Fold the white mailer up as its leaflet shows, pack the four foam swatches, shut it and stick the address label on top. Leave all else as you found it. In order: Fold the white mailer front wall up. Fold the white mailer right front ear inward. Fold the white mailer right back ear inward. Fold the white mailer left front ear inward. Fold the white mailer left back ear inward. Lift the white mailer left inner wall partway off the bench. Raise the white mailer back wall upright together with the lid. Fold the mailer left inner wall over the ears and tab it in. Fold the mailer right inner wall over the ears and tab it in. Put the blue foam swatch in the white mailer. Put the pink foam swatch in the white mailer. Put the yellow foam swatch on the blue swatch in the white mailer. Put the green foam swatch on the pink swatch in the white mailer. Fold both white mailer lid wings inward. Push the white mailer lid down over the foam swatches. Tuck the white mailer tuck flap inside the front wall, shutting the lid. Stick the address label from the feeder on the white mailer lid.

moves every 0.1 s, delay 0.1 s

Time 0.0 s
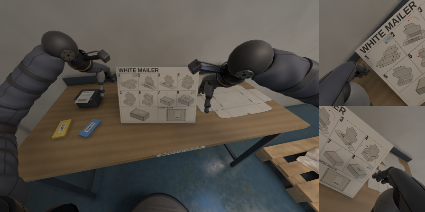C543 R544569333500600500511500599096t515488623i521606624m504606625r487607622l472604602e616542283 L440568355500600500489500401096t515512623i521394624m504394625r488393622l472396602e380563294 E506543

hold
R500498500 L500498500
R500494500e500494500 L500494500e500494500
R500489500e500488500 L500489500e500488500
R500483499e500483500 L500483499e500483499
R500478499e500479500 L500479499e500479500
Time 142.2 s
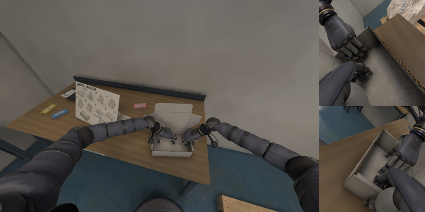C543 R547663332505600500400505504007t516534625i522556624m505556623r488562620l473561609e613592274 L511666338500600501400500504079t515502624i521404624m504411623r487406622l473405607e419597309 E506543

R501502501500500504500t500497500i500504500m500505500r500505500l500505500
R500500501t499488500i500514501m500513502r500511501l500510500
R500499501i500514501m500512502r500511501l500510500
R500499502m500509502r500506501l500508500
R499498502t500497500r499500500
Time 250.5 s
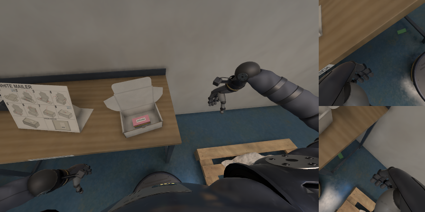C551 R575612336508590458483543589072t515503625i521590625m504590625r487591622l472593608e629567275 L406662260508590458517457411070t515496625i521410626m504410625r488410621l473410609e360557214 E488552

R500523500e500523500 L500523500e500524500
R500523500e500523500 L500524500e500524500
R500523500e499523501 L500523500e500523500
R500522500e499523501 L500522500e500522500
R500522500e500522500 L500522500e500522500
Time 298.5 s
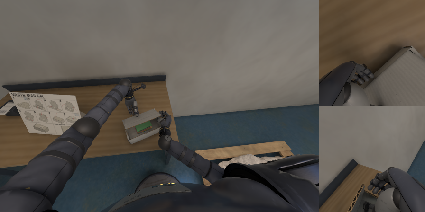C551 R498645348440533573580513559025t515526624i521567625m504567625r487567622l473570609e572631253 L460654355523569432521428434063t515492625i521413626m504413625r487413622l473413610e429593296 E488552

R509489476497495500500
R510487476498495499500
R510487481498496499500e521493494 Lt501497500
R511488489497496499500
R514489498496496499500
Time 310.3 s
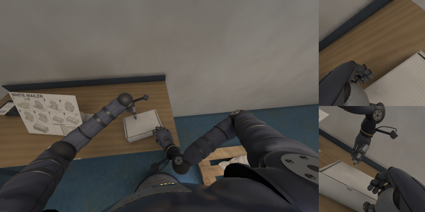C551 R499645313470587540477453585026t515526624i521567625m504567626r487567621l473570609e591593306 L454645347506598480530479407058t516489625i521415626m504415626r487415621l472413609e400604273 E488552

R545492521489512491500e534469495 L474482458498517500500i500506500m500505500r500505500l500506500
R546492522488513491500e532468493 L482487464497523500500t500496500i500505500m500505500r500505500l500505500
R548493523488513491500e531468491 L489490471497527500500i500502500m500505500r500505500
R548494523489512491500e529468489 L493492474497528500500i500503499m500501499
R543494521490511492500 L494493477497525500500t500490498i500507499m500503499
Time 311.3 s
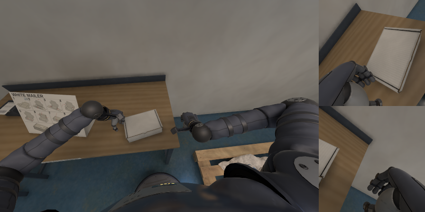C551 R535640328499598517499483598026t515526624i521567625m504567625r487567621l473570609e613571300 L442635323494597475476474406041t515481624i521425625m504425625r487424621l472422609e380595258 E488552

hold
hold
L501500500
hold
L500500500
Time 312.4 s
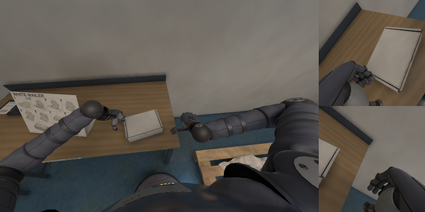C551 R535641328499598518499482598026t515526624i521567625m504567626r487567621l473570609e612572300 L442635323494597475477474406041t515481624i521425625m504425625r487424621l472422609e380595258 E488552

B500500528
L499500499 B500500534
B500500541
B500500547
R499500500 L499500500 B500500552
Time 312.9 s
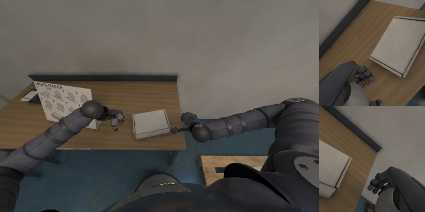C551 R535641328499598518499482598026t515526624i521567625m504567625r487567621l473570609e613572300 L442635323494597475477474406041t515481624i521425625m504425625r487424621l472422609e380595258 E488552

B500500557
B500500562
B500500567
B500500571
B500500575
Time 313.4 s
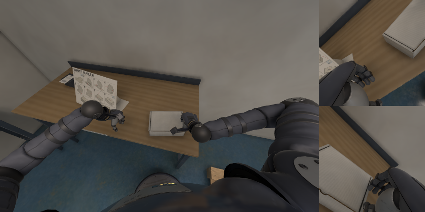C551 R535641328499598518499482598026t515526624i521567625m504567626r487567621l473570609e615572297 L442635323494597475477474406041t515481624i521425625m504425625r487424621l472422609e381595261 E488552

B500500578
L499500499 B500500580
B500500582
B500500584
B500500586
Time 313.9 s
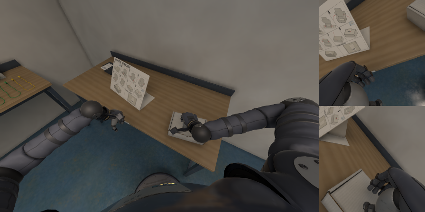C551 R535641328499598517499482598026t515526624i521567625m504567626r487567621l473570609e613572300 L442635322494597475477474406041t515481624i521425625m504425625r487424621l472422609e380595258 E488552

R499500500 B500500586
B500500586
B500500585
B500500583
B500500581
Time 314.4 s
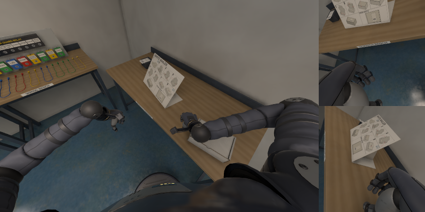C551 R535641328499598517499482598026t515526624i521567625m504567626r487567621l473570609e612572300 L442635322494597475476474406041t515481624i521425625m504425625r487424621l472422609e380595258 E488552

B500500579
B500500577
B500500573
B500500569
R501499499 B500500564
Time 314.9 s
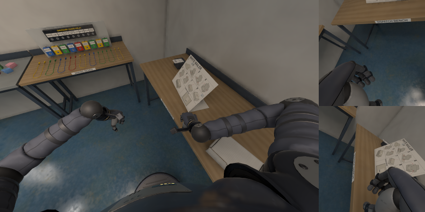C551 R535641328499598517499483598026t515526624i521567625m504567626r487567621l473570609e615572297 L442635322494597475476474406041t515481624i521425625m504425625r487424621l472422609e381595261 E488552

L501500500 B500500559
B500500554
B500500549
B500500543
L501499500 B500500536
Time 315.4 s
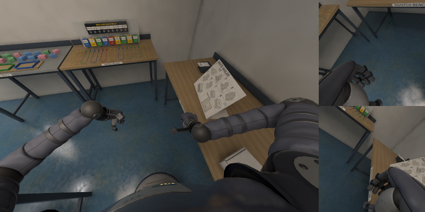C551 R535641328499598518499482598026t515526624i521567625m504567625r487567621l473570609e614572298 L442635323494597475477474406041t515481624i521425625m504425625r487424621l472422609e381595260 E488552

R501500500 B500500530
B500500523
B500500517
R501500499 L501500500 B500500510
hold
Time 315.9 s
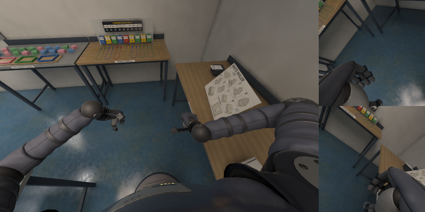C551 R535641328499598518499482598026t515526624i521567625m504567626r487567621l473570609e613572299 L442635323494597475476474406041t515482624i521425625m504425625r487424621l472422609e380595259 E488552

hold
B500500500
B502500500
B507500500
B514500500
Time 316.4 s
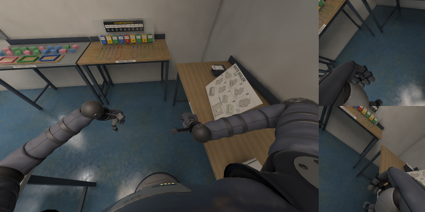C551 R535640328499598518499482598026t515526624i521567625m504567626r487567621l473570609e613572300 L442635323494597475477474406041t515482624i521425625m504425625r487424621l472422609e380595259 E488552

B520500500
B527500499
B533500499
B539500499
B544500499
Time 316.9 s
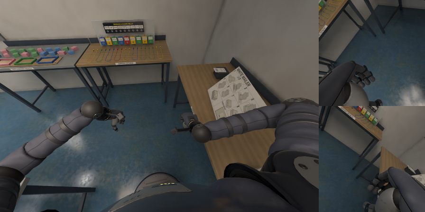C551 R535640328499598518499482598026t515526624i521567625m504567626r487567621l473570609e613572298 L442635323494597475477474406041t515482624i521425625m504425625r487424621l472422609e381595257 E488552

B549500499
B553500499
B558500500
B562500499
B566500499
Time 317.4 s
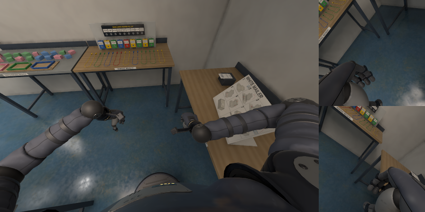C551 R535640328499598518499482598026t515526624i521567625m504567625r487567621l473570609e613572297 L442635323494597475477474406041t515482624i521425625m504425625r487424621l472422609e381595255 E488552

B568500499
B570500499
B572500499
B574500499
B574500499
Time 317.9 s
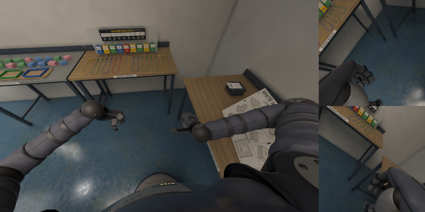C551 R535640328499598518499482598026t515526624i521567625m504567625r487567621l473570609e613572300 L442635323494597475477474406041t515482624i521425625m504425625r487424621l472422609e380595259 E488552

B574500499
B573500499
B571500499
B569500499
B568500499
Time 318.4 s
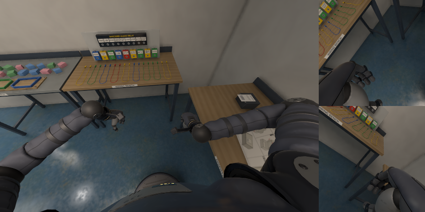C551 R535641327499598517499483598026t515526624i521567625m504567626r487567621l473570609e613572299 L442635323494597475477474406041t515482624i521425625m504425625r487424621l472422609e380595258 E488552

B565500499
B561500499
B557500499
B553500499
B547500499
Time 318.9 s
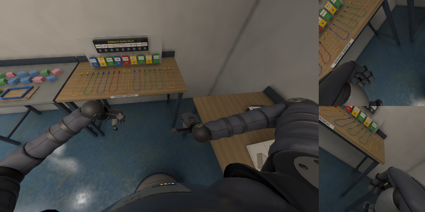C551 R535641327499598517499483598026t515526624i521567625m504567626r487567621l473570609e613572299 L442635323494597475476474406041t515482624i521425625m504425625r487424621l472422609e380595258 E488552

B542500499
B537500500
B531500500
B525500500
B518500500
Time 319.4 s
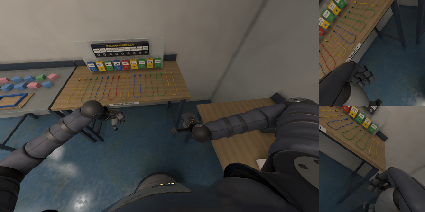C551 R535641327499598517499483598026t515526624i521567625m504567626r487567621l473570609e613572299 L442635322494597475476474406041t515482624i521425625m504425625r487424621l472422609e380595258 E488552

B512500500
hold
hold
hold
hold
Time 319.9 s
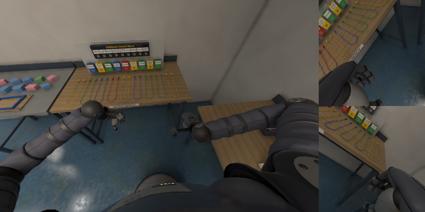C551 R535641327499598518499482598026t515526624i521567625m504567626r487567621l473570609e613572300 L442635323494597475476474406041t515482624i521425625m504425625r487424621l472422609e380595258 E488552

hold
hold
E495498
E474493
E442486
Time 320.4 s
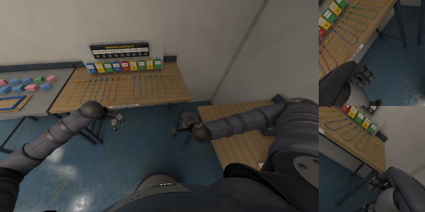C551 R533641328499598518496482598026t515526624i521567625m504567626r487567621l473570609e611572303 L440635321495597475479474406041t515482624i521425625m504425625r487424621l472422609e380595255 E487551

E409479
E390475
E389474
E408479
E441486
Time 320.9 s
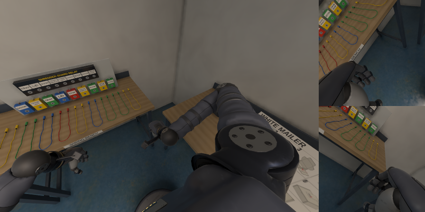C544 R480643331490598515448482584026t515526624i521567625m504567626r487567621l473570609e561574348 L403638279508597475529474408041t515482624i521425625m504425625r487424621l472422609e384597191 E457544

hold
hold
hold
hold
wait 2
R520501516502510500500
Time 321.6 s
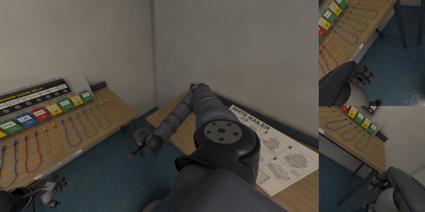C542 R470644329489598514440482578026t515526624i521567625m504567626r487567621l473570609e548575353 L399638268511597476538474411041t515482624i521425625m504425625r487424621l472422609e388598180 E451543

R540503533504519499500
R549503540505523499500e534489493
R549503540506524499500e530489493
R547503540506524499500e528490492
R547504540505523499500e526488491
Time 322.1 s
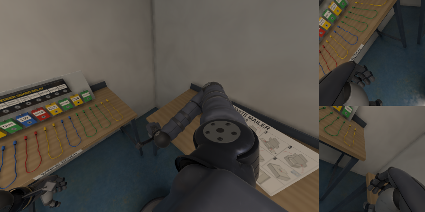C542 R491645346497597524470476592026t515526624i521567625m504567625r487567621l473570609e565570349 L399638268510597476538474411041t515482624i521425625m504425625r487424621l472422609e388598180 E451543

R547503540505523499500e521487492
R547503540505524499500
R547503540505524499500
R547504540505523499500
R547503541506523499500
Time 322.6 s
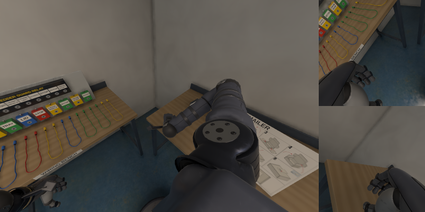C542 R515646366509595531508469595026t515526624i521567625m504567626r487567621l473570609e574564345 L399638268511597476538474411041t515482624i521425625m504425625r487424621l472422609e388598180 E451543

R546503541506523499500
R546503540505524499500
R546503540505524499500
R547503541505523499500
R547503541505523499500
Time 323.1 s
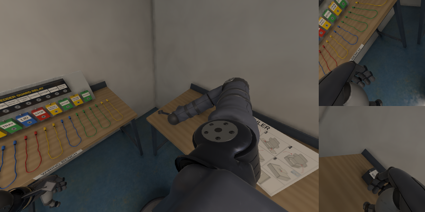C542 R544648390526591532549459577026t515526624i521567625m504567626r487567621l473570609e578562343 L399638268511597476538474411041t515482624i521425625m504425625r487424621l472422609e388598180 E451543

R547503541505523499500
R543502538505522499500e488504507
R526501524503514499500
R508500508
hold
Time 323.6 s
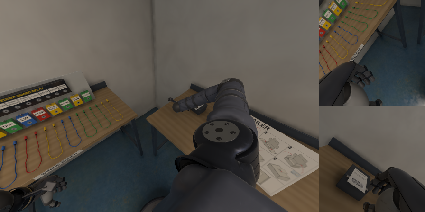C542 R565650407537589527571454553026t515526624i521567625m504567626r487567621l473570609e575564345 L399638268510597476538474411041t515482624i521425625m504425625r487424621l472422609e388598179 E451543

R499499499
R500501501502499498500
R502509506507500492500
R504518512512500485500
R504522515514500481500
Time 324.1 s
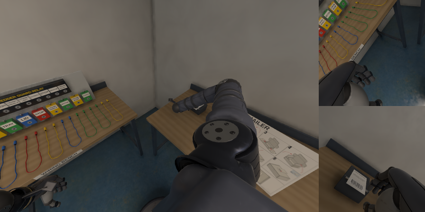C542 R565651408542585531569448551026t515526624i521567625m504567625r487567621l473570609e572566346 L399638268510597476538474411041t515482624i521425625m504425625r487424621l472422609e388598180 E451543

R504522515514500480500
R506520514514499482500
R508517513513499484500
R511511511508500489500
R512506510504500494500
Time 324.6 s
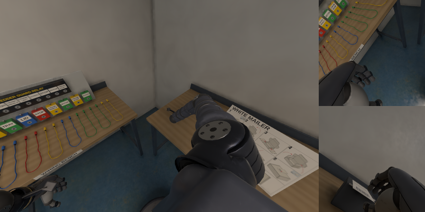C542 R570662417567554551543416533026t515526624i521567625m504567625r487567621l473570609e548592346 L399638268510597476538474411041t515482624i521425625m504425625r487424621l472422609e388598180 E451543

R514502510502500497500
R512502509502500498500t500503500i500496500m500495500r500496500l500496500
R508501506t500504500l500495500
Rt500504500i500495500m500495500r500495500
Rt500504500i500495500m500494500r500495500l500495500
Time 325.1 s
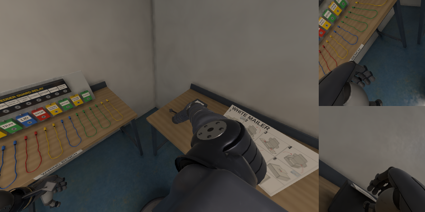C542 R576663422570549552539413530019t515529624i521563625m504563626r487563621l473566609e546597344 L399638268511597476538474411041t515482624i521425625m504425625r487424621l472422609e388598180 E451543

Rt500503500i500495500m500494500r500495500l500495500
Rt500504500i500495500m500494500r500495500l500495500
Rt500504500i500495500m500494500r500495500l500495500
Rt500504500i500495500m500494500r500495500l500495500
Rt500504500i500495500r500495500l500495500
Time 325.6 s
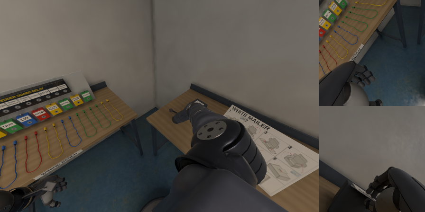C542 R576663422570549552539413530005t515535624i521556626m504554626r487556622l473558609e546597344 L399638268511597476538474411041t515482624i521425625m504425625r487424621l472422609e388598180 E451543

Rt500504500i500495500m500499499r500496500l500495500
Rt500505500
Rt500502499i500498499m500497499r500496500l500496500
Rt501507498i499495498m500496499r500496500l500496500
Rt502513495i499493497m500495498r500496500
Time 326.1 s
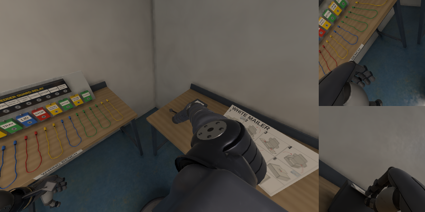C542 R576662422570549552539413530001t515535625i521551626m504552626r487550622l472552609e546597344 L399638268511597476538474411041t515482624i521425625m504425625r487424621l472422609e388598180 E451543

R500500500t502517494r501498499
R499497499t502517494r501498499
R498494498r501497499
R496490497r500498499
R493487495t501514495r500497498e507482508
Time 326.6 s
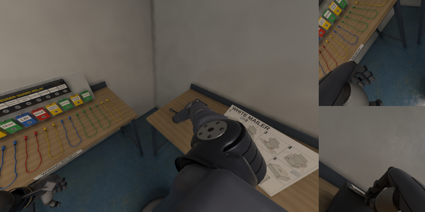C542 R576661422570549552539413530000t515538624i521549625m504550625r488549622l472549609e547595345 L399638268511597476538474411041t515482624i521425625m504425625r487424621l472422609e388598179 E451543

R490481492
R489476491
R486472489
R484469488
R484466487
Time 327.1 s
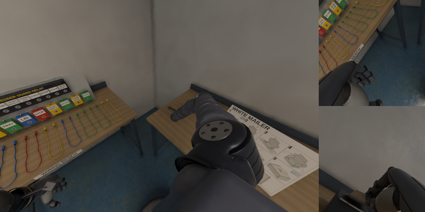C542 R569648417569550552540413530000t515539624i521549625m504551625r488546620l472549609e556580349 L399638268511597476538474411041t515482624i521425625m504425625r487424621l472422609e388598180 E451543

R485466488
R490478493
hold
hold
hold
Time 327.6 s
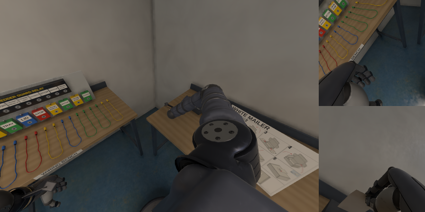C542 R564637413569550552540413530000t515539624i521549625m504551625r488546620l472549609e560574350 L399638269511597476538474411041t515482624i521425625m504425625r487424621l472422609e388598180 E451543

R500500500
hold
R490498495499495501500
R471495487496486502500e508488500
R458493480495479503500e510485500
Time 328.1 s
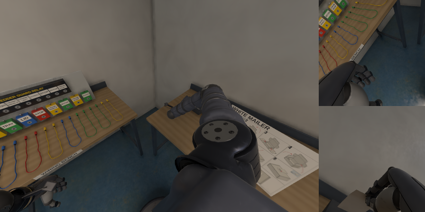C542 R561637412566551555539414533000t515539624i521549625m504551625r488546620l472549609e562572350 L399638268511597476538474411041t515482624i521425625m504425625r487424621l472422609e388598180 E451543

R454492478495477504500
R454492478495477504500
R454492479495477503500
R454493477495476503500
R453494475496476503500
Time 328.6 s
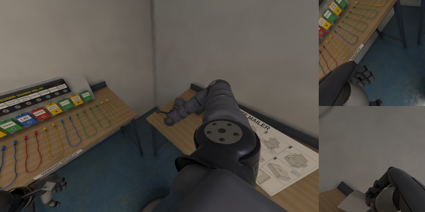C542 R534633401535560571525420555000t515539624i521549625m504551625r488546620l472549609e567567349 L399638268511597476538474411041t515482624i521425625m504425625r487424621l472422609e388598180 E451543

R453495472498476503500
R454496468499476502500
R455497465500476502500
R456498463501477502500
R458499461503477502500
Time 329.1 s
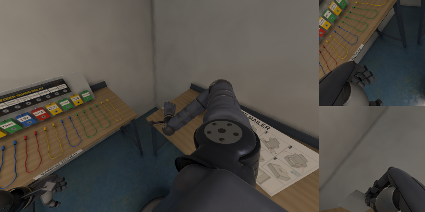C542 R508631385499563577501423563000t515539624i521549625m504551625r488546620l472549609e566568349 L399638268511597476538474411041t515482624i521425625m504425625r487424621l472422609e388598180 E451543

R458499460504478502500e491516500
R459500460504478502500e491518499
R459500460504478502500
R459500461504478502500
R458500461504478502500e487515500
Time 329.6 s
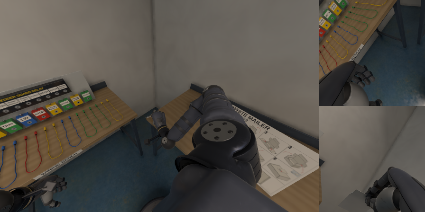C542 R486630366469558575481419555000t515539624i521549625m504551625r488546620l472549609e561575349 L399638268511597476538474411041t515482624i521425625m504425625r487424621l472422609e388598180 E451543

R458500461504478501500
R459500461504478501500
R459499461504478502500
R458500462503478502500e476507504
R467500471502482501500
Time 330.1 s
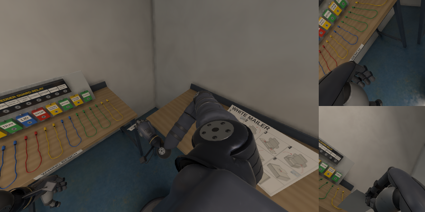C542 R460630342437551559464414535000t515539624i521549625m504551625r488546620l472549609e549584350 L399638268510597476538474411041t515482624i521425625m504425625r487424621l472422609e388598180 E451543

R484499486
hold
hold
hold
hold
